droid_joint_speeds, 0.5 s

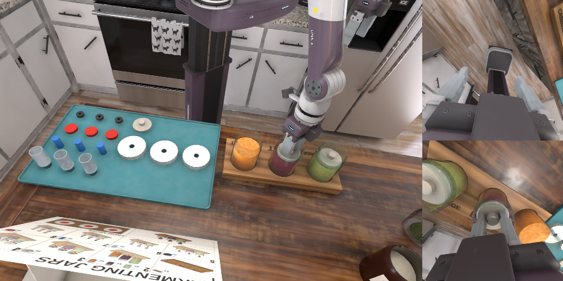R joints 6 54 21 79 0 26 -1, 504 -235 120, 1 0 -100, -9 -100 0, 30. L joints -6 9 27 111 0 33 7, 385 152 300, 0 0 -100, 0 -100 0, 94. Torso joints 974. Base. Camera 664 -715 641, -46 45 -76, 63 77 8

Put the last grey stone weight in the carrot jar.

[0.01, -0.15, 0.00, 0.10, 0.00, 0.05, 0.01, 0.51, 0.00, 0.00, 0.00, 0.00, 0.00, 0.00, 0.00, 0.00, 0.000, 0.000, 0.000, 0.000]
